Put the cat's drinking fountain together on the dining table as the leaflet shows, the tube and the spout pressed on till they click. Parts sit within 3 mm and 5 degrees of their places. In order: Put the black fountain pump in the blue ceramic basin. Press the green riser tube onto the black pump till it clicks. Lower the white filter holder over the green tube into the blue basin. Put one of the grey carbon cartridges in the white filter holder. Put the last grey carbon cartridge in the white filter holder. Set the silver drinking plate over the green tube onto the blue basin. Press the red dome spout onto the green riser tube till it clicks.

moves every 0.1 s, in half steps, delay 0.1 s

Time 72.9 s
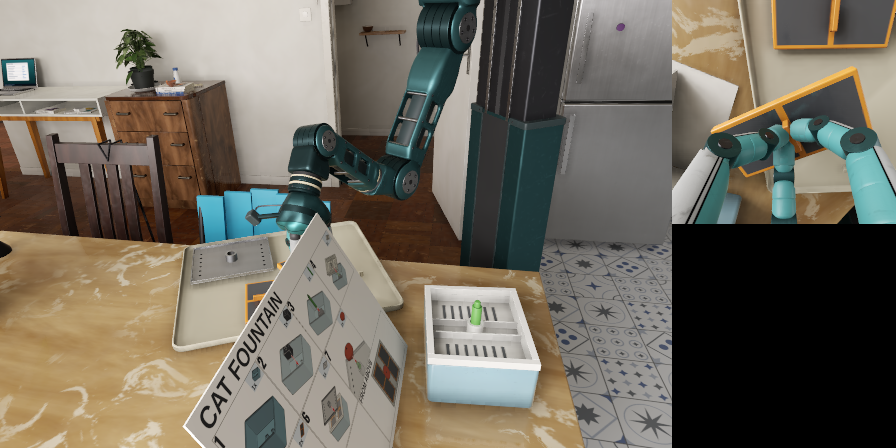C527 R484625437498600498534503594002t500496651i513507651m492505648e531603492

R613476500500478498500
R612480490500476500500
R611484477500474500500
R608486467500470498500
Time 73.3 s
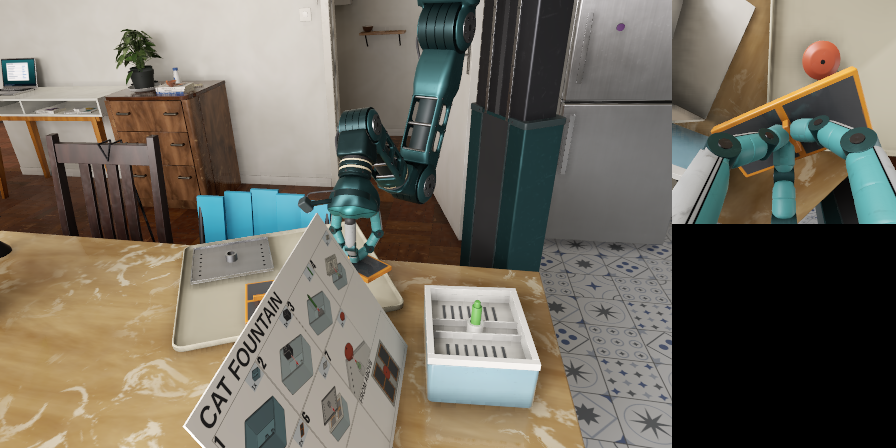C527 R507619437497600497519503598002t500496651i513507651m492505648e541607494

R605490457502468496500
R602492448502466496500
R599494442502464498500
R595496438502464498500
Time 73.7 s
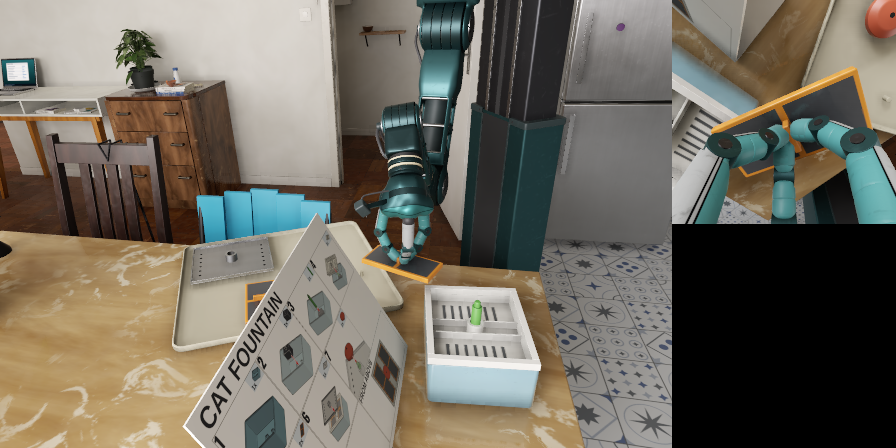C527 R530617429498600498497502600002t500496651i513507651m492505648e548607490

R591502433500466498500
R586506433500468498500
R568510443500474498500
R549512457498482500500
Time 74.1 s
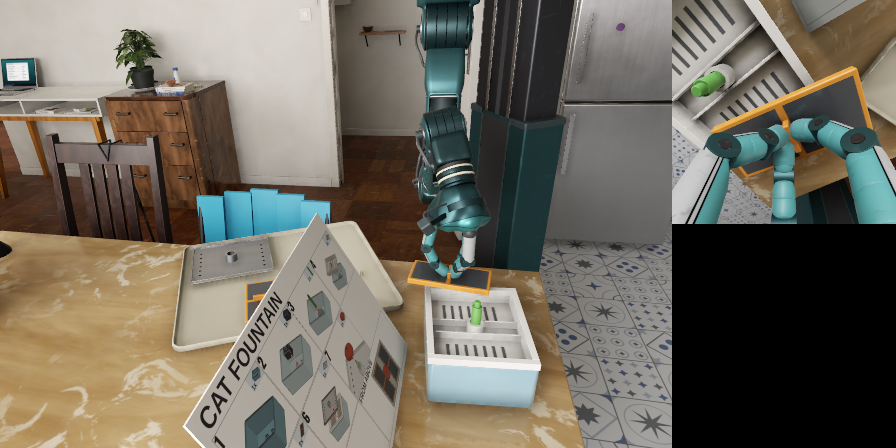C527 R549617415499600499472500596002t500496651i513507651m492505648e553604481

R525508476
hold
R500498500498500498500t500508496i489493495m505497498
Ri489493495
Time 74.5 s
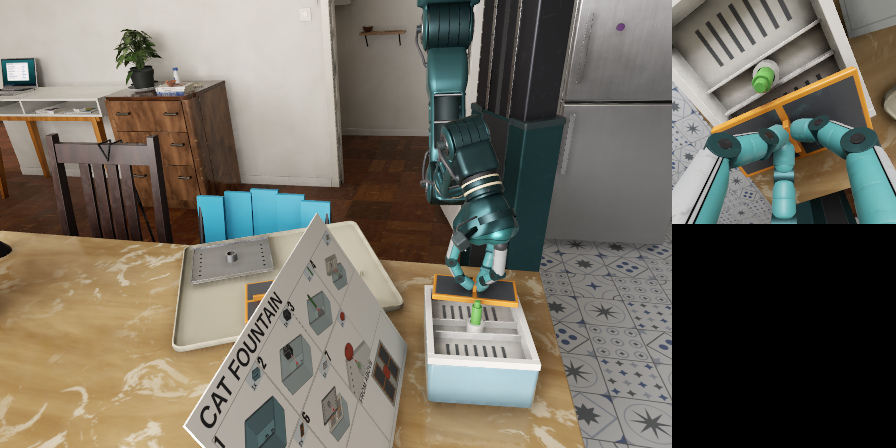C527 R556619409499600499464501593002t500496651i513507651m492505648e556602478

Ri489493495
R500500500500498500500t500509495i489493494m505497497
R498504500502494502500
R498506498502490504500
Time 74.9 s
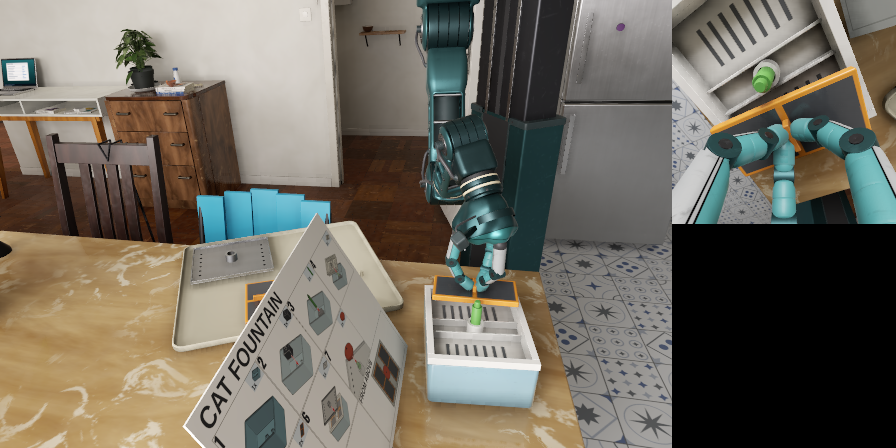C527 R556619409500600498463501593003t500496651i513508652m492505649e556602478

R498508496501486506500
R498508496501486506500
R498510500
R500510500
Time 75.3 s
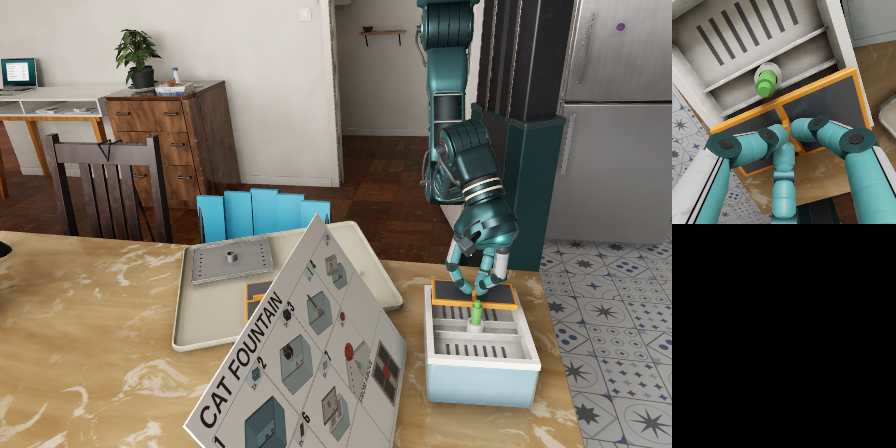C527 R555621408496600499455499589003t500496651i513508652m492505649e556602477

R500512502
R500510500
R500508500
R500504500
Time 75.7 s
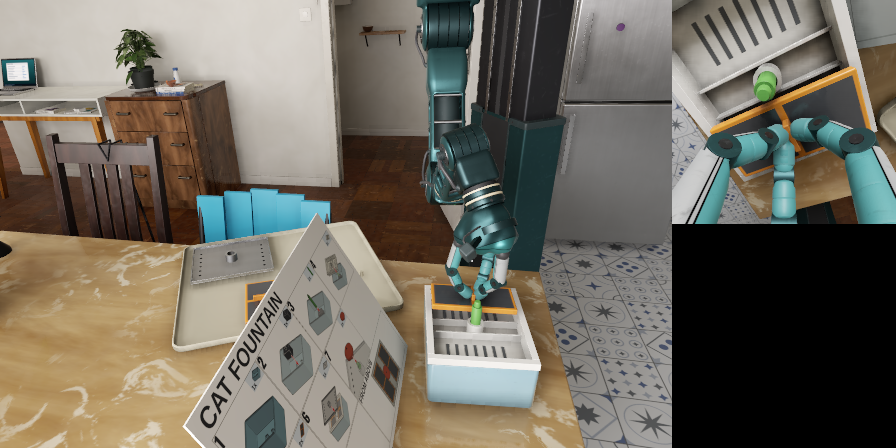C527 R555623409496600500455498589003t500496651i513508652m492505649e556603478

R502502500
R504500500
R504502500500500496500
R500506502499500494500
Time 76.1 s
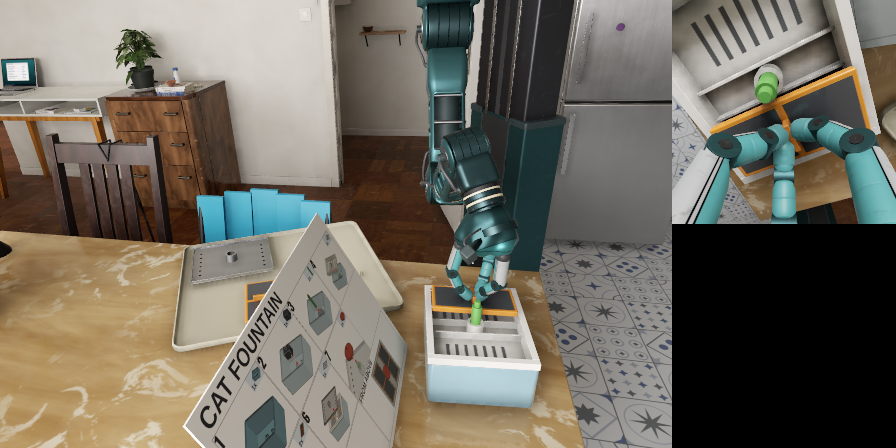C527 R556624408496600500455498589003t500496651i513508652m492505649e556603479

R498508504499500494500
R498510504
R498510504500500498500
R499510506
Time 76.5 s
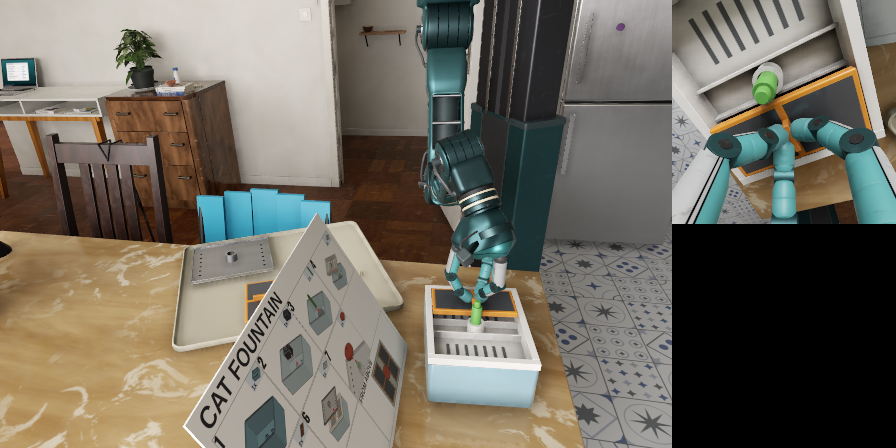C527 R556625409499600499455501589003t500496651i513508652m492505649e555604480

R500510504
R500510502i489492493
R500510500i489492493
R500510498i489492494
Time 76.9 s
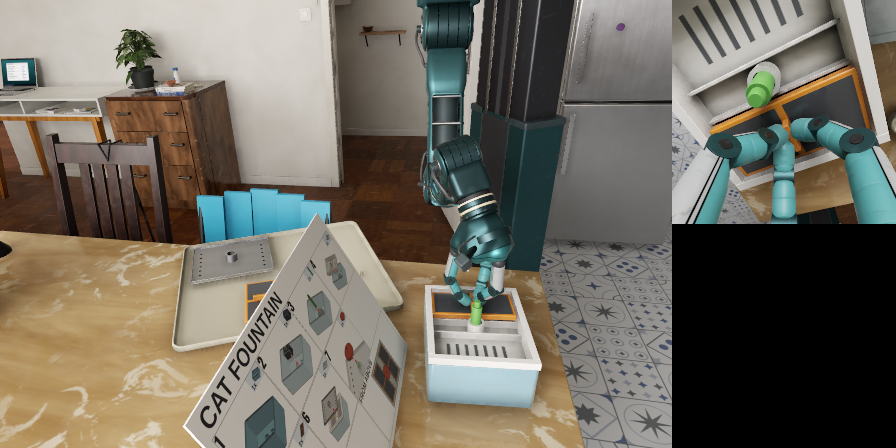C527 R555628410500600499455501589003t500496651i513508652m492505649e555604482

R500512498i490492494
R500512498i490492494
Ri489492494
Ri489492494
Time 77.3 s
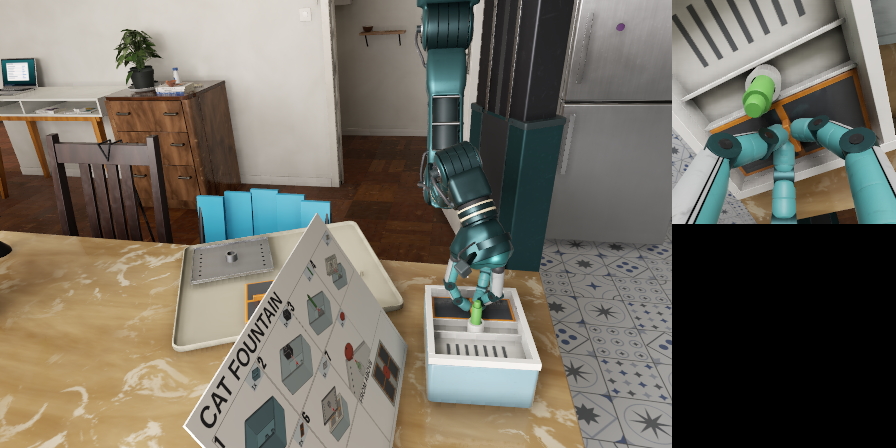C527 R555630409500600499455500589003t500496651i513508652m492505649e556605482

Ri490492494
Ri490492494
Rt500508496i491493495
Rt500503498i496497498m502499499
Rt500499500i501500500m499500500
Rt500499500
Rt500498500i501501500m498501500
Rt500498500i502501500m498501500
Rt500495500i504502500m496502500
Rt500486500i507504500m493504502
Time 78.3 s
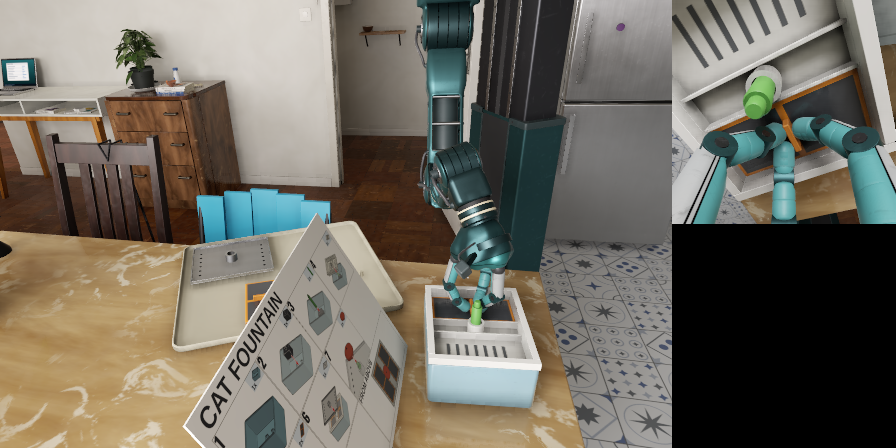C527 R556630409500600499455501589008t500493652i515509652m489506649e556605482

Rt500484500i508505500
Rt500488501i507504501m496502503
Rt500496501i502501501m497502502
Rt500502501i497499501m498501502
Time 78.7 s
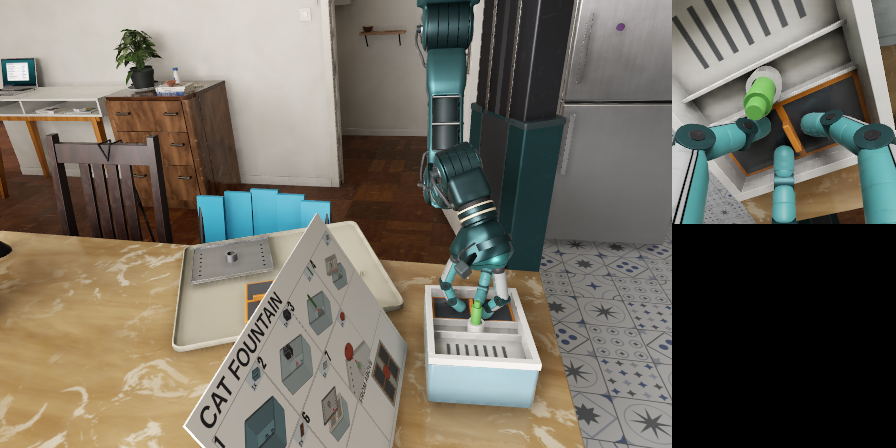C527 R555630409500600499455501589028t500477652i523513652m484509651e556605482

hold
R500500502i496498500
Rt500503499i497498499m502499499
R500500500t500501500i497498500m499500501
hold
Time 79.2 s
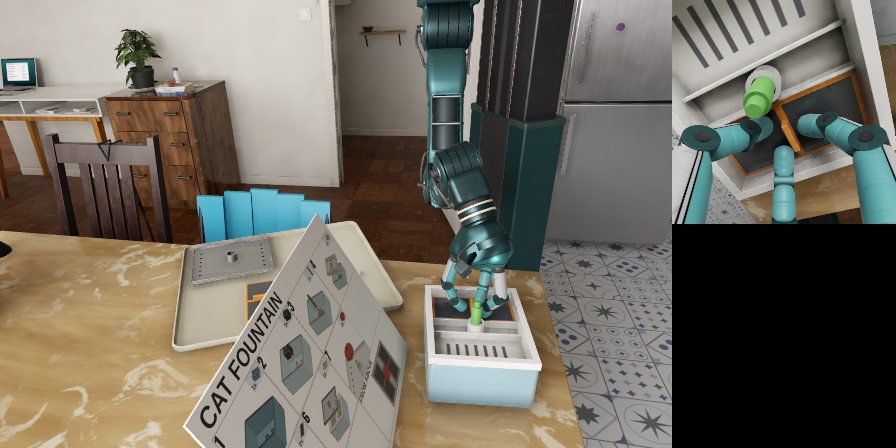C527 R555630409500600499455500589023t500481652i519511652m484509652e555605482

Rt500499500m498501501
hold
R500498500m498501500
R500478502
R500454504t500498500i501501500m497502500
R493446529492500503500t500493500i506504500m494503500
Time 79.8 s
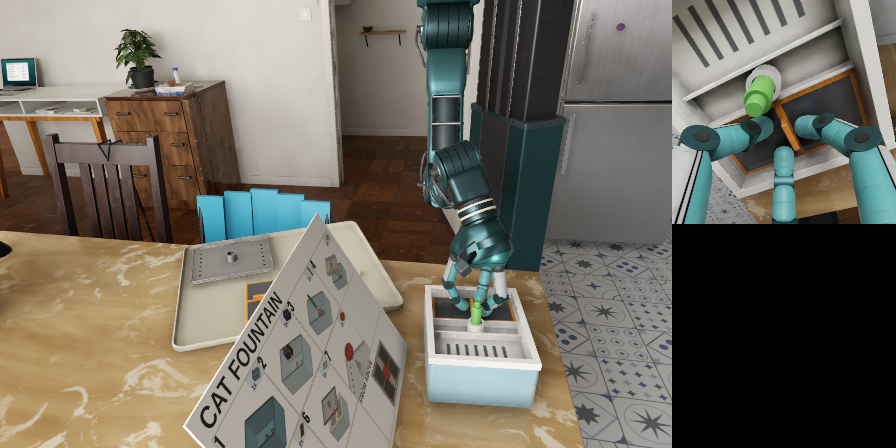C527 R555628409500600499455501589023t500480652i517510653m482510653e555604482

R481454564481500506500t500489500i510506500m491505500
R461472586477502508500
R440486590475502509500
R416500570479504510500
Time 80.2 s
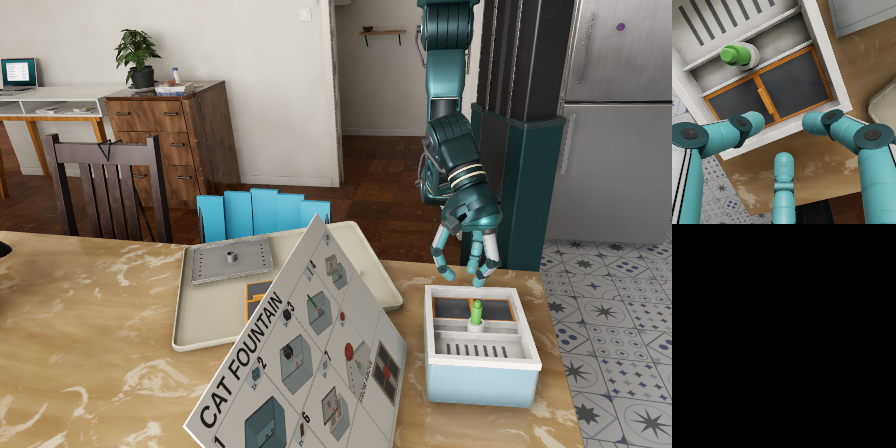C527 R551619420496599488455509589041t500471652i525514653m475514653e555608490

R399510546485508508500
R391516527489510507500
R389518521491510507500
R389518521495512506500
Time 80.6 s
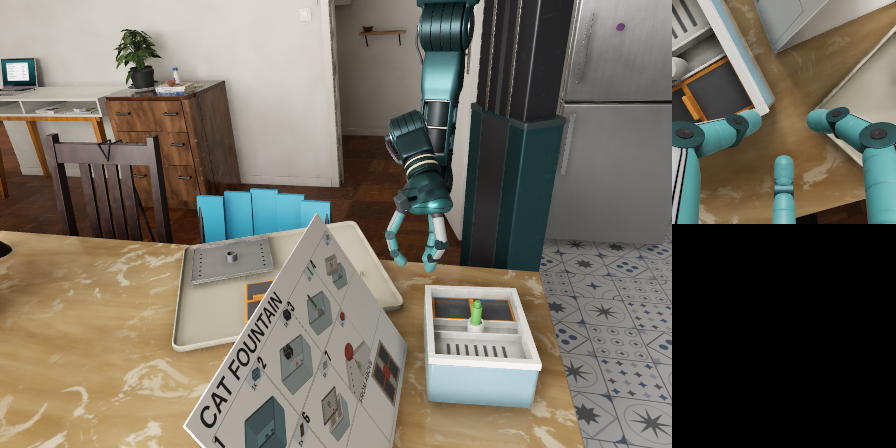C527 R531620430490596475458519589046t500469652i527516653m473516653e552612504

R389516523497512506500
R391514525497512508500
R392516529499512508500
R392514531501512508500
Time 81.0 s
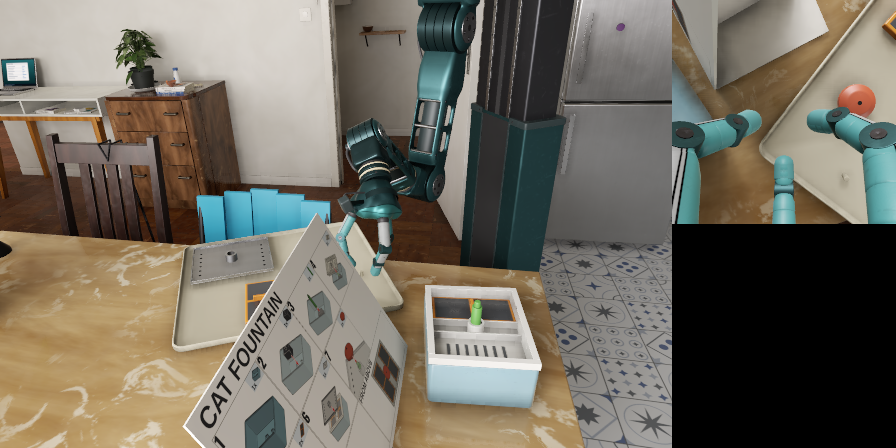C527 R508623435484595473465520591046t500469652i527516653m473516653e547611506

R390512531503512506500
R392512531503512506500
R392512531503512506500
R392512531503510506500
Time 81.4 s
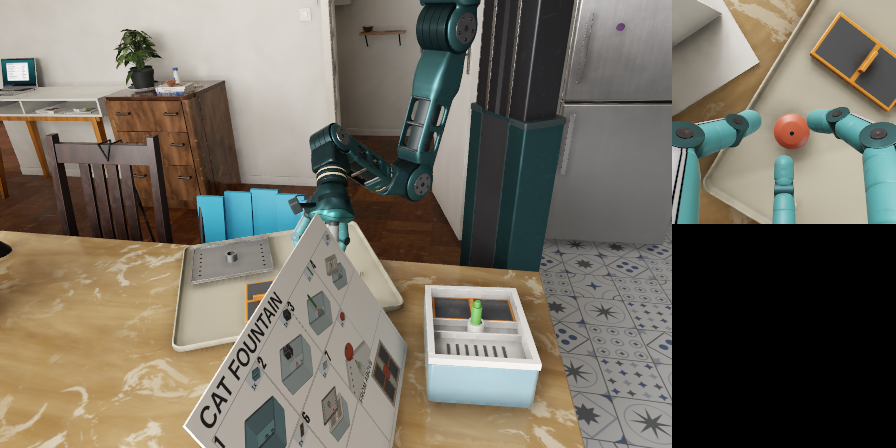C527 R484626442478594476472518594046t500469652i527516653m473516653e538609505

R396512529501510506500
R411510525501510506500
R432508519502508504500
R461504512
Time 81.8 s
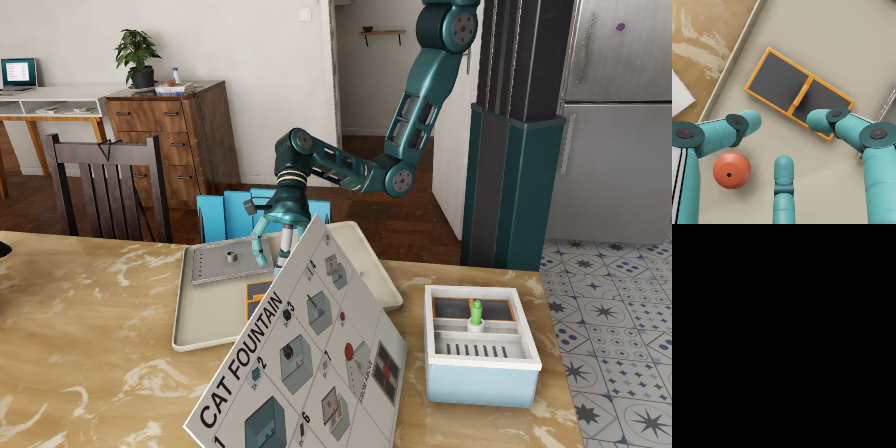C527 R463629448473594479479516596046t500469652i527516653m473516653e528606504

hold
hold
hold
hold
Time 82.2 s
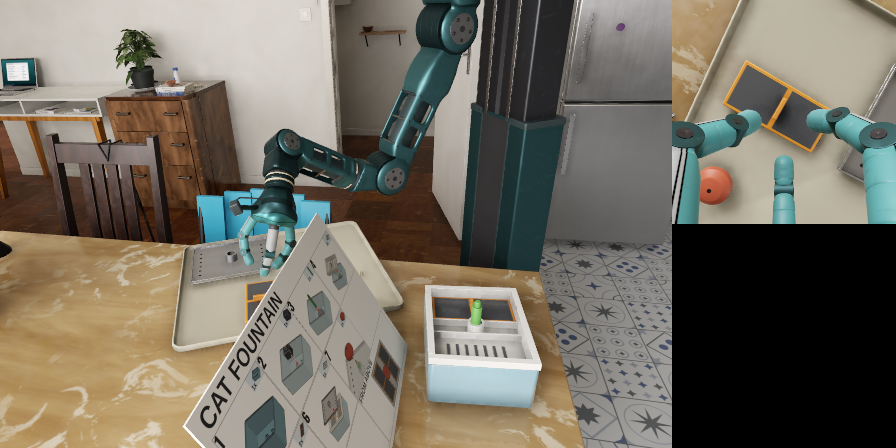C527 R458629450472594480480515597046t500469652i527516653m473516653e525604504

R500500500
R498504498502500498500t500504500i496498500m504498500
R494510495507500491500t500505500i495497500m505497500
R491518493512500483500
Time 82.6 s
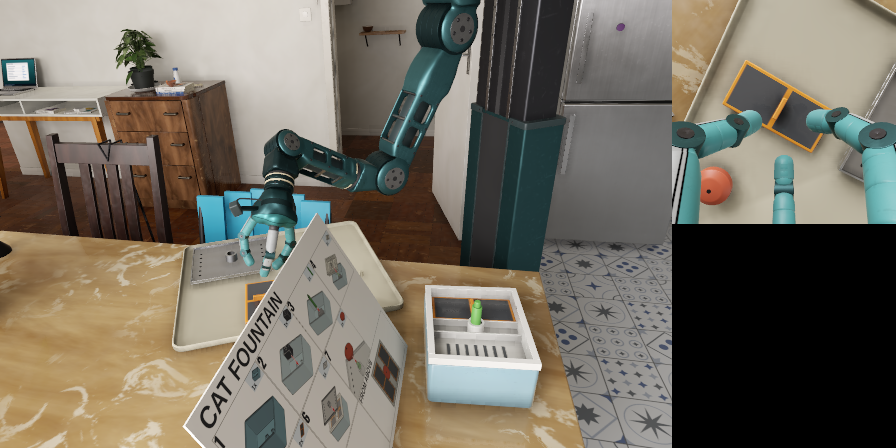C527 R458630449473594481480514597042t500471652i526515653m474515653e525604504

R485524490516500478500t500505500i495497500m505497500
R485528490517500476500t500501500i498499499m502499499
R485528490517500476500t500505498i493496497m507496497
R487530491516500478500t500502500i498499500m502499500
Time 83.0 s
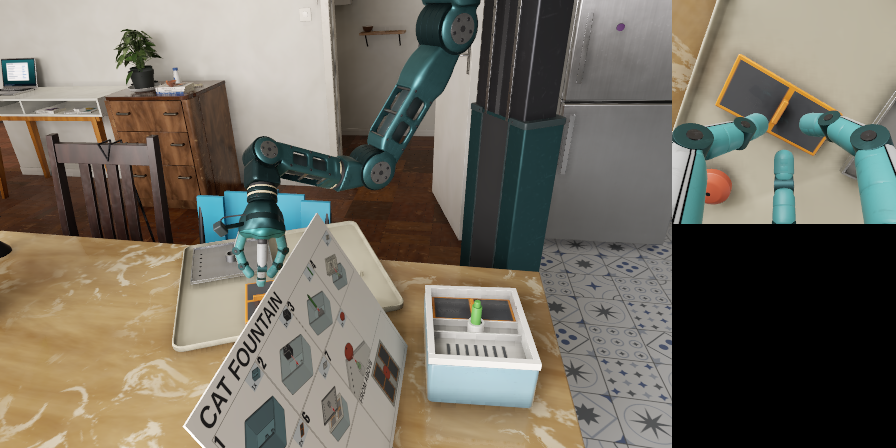C527 R455636448489599492482506598032t500475652i521512652m479512652e517598499

R491534493512500483500t500505499i494496498m506496498
R494538497507500491500t500509497i489494495m511494495
R498536500502500496500t500500501i501501501m498501501
R500526500
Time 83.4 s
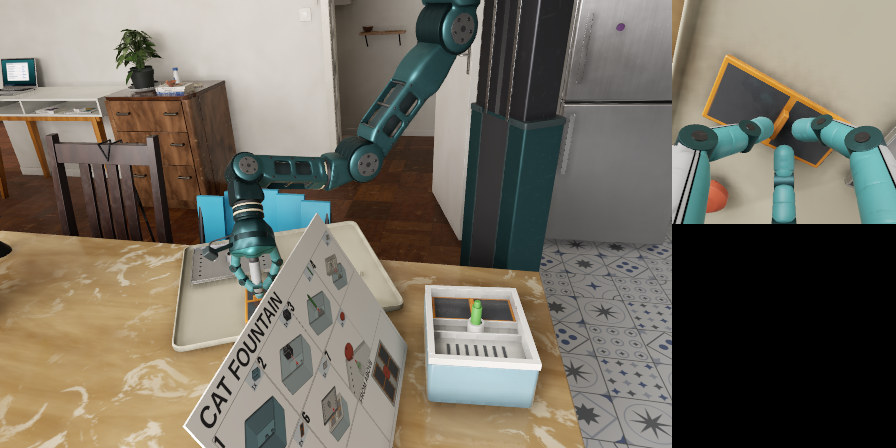C527 R454643447500600500482500598014t500483650i512507649m488507649e509591494

R500512500
R500504500
Rt500498501
Rt500504500i497498500m503498500
hold
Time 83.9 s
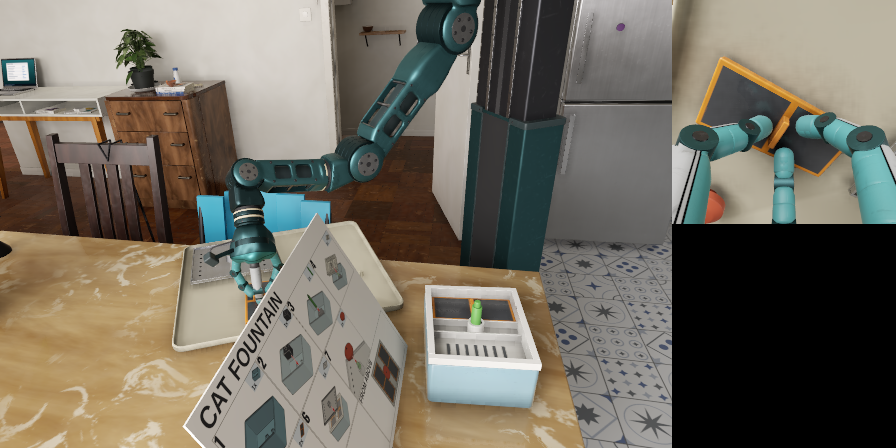C527 R454645447500600500482500598025t500479652i518510652m482511652e509591494

Rt500505500i496498500
Rt500505500i496498500m504498500
Rt500504500i496498500
Rt500505500i496498500m503498500
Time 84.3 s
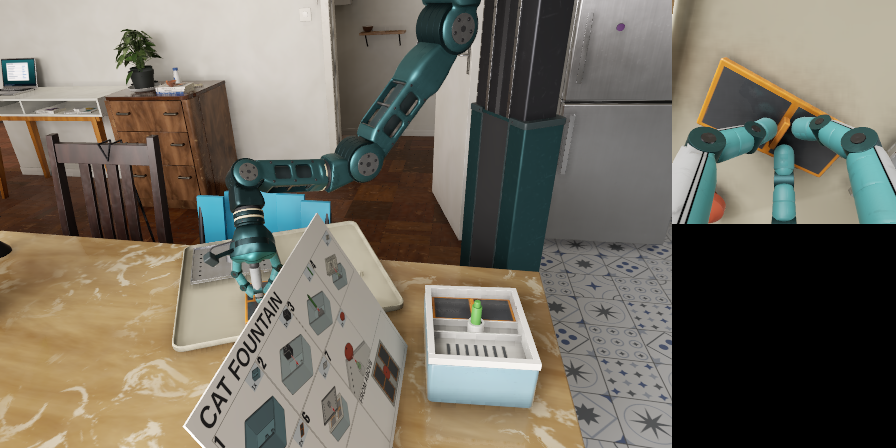C527 R454645447500600499482500598016t500485652i514508652m485508652e509591494

Rt500499500i496498500m504498500
Ri496498500
Ri495497500m504498500
Rm504498500
Ri495497500m504498500
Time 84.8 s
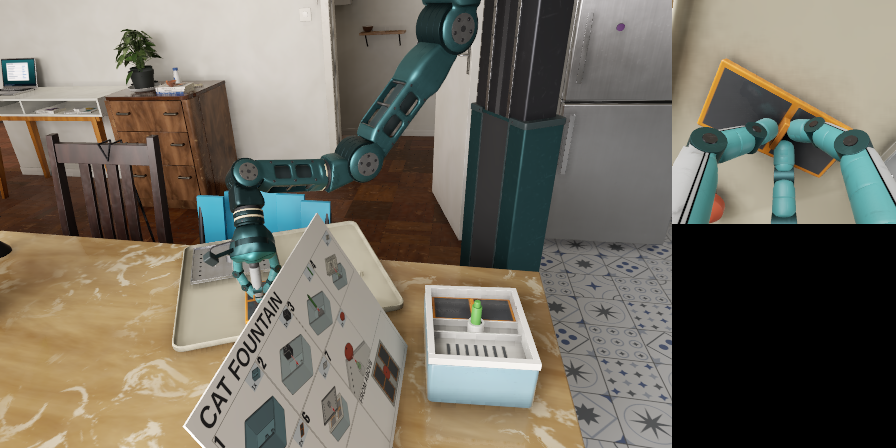C527 R453645447499600500482500598010t500485652i510506653m489506652e509591494

Ri495497500m504498500
Rm505497500
Rt500502499i497498498m502499498
Rt500508497i491495494m509495494
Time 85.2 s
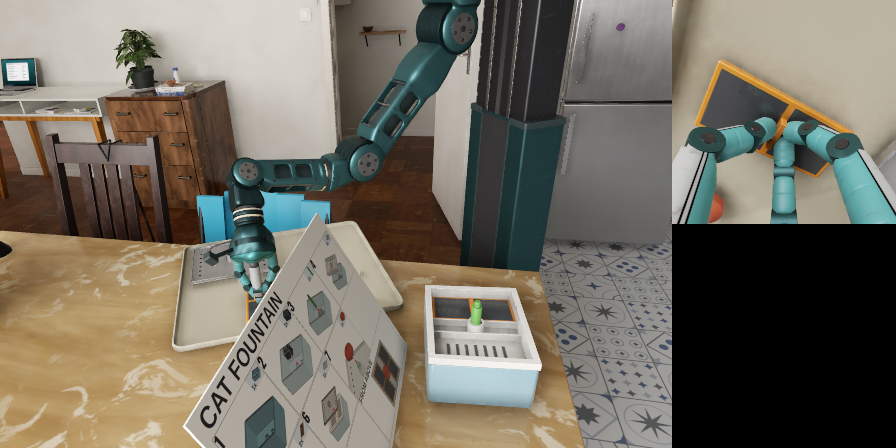C527 R453645447499600500482500598006t500484653i507504653m492505653e509591494

Rt500514493i484491488m515491488
Rt500516492i481489486m518489487
hold
hold
R504476498
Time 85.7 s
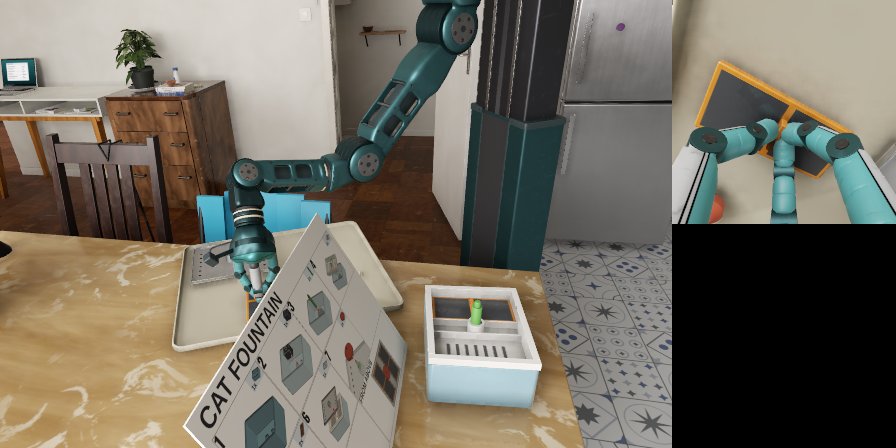C527 R454645447499600500482500598002t500486652i505503652m494504651e509591494

R512452497500498498500
R541444490500492498500
R578452486502488498500
R602464487502486498500
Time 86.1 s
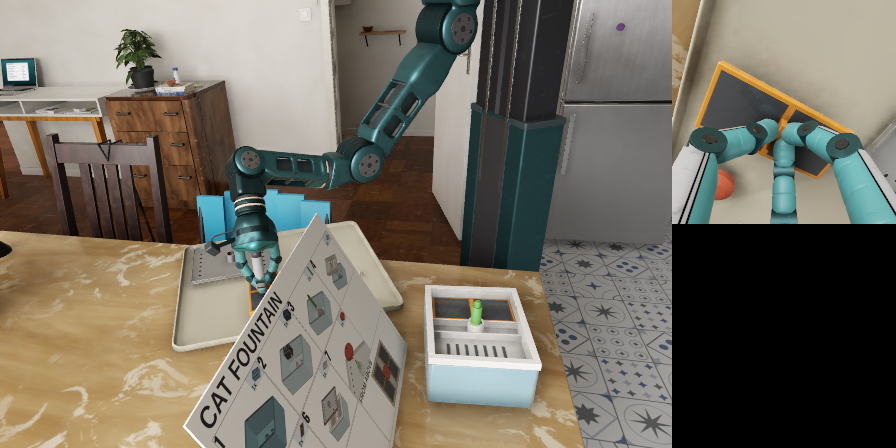C527 R457638446500600500480501598002t500486652i505503652m494503651e511593494

R609474491500486498500
R611480496498488500500
R613480498498488502500
R615476500496490502500
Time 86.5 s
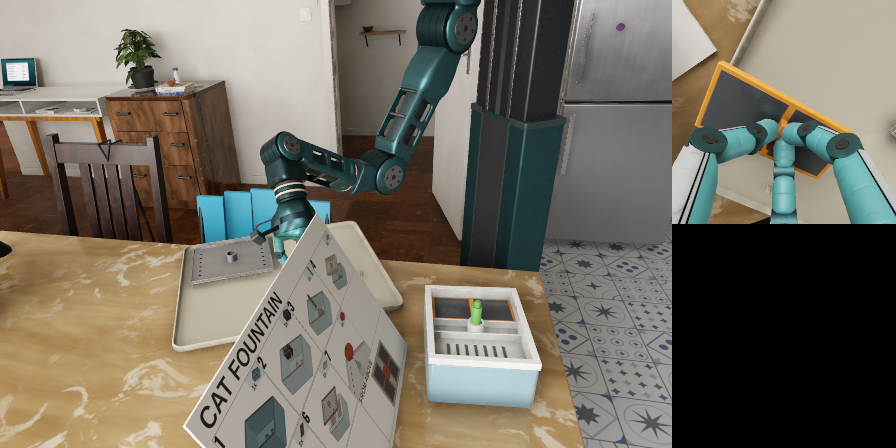C527 R480632444500600500471500596002t500486652i505503652m494503651e524601495

R613472498492492503500
R608468487490492503500
R603464475490488501500
R588462451492484497500
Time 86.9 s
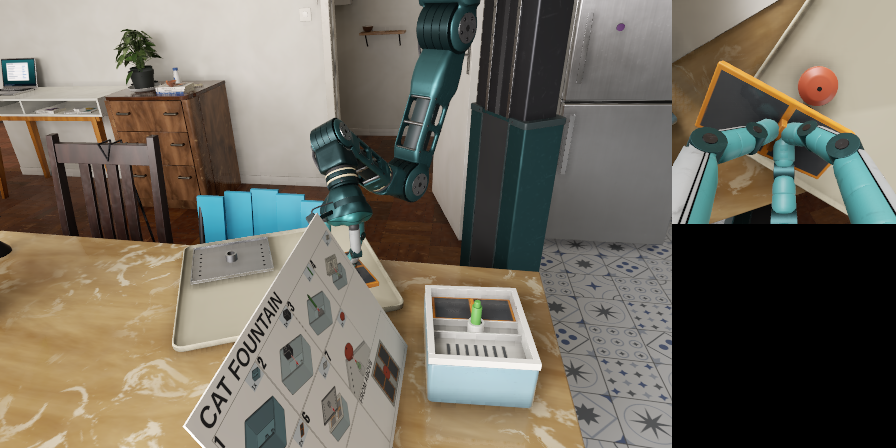C527 R503626443497600494464504593002t500486652i505503652m494503651e537608499

R574460429496482496500
R558462412500480496500
R548464403502478496500
R543464400502476496500
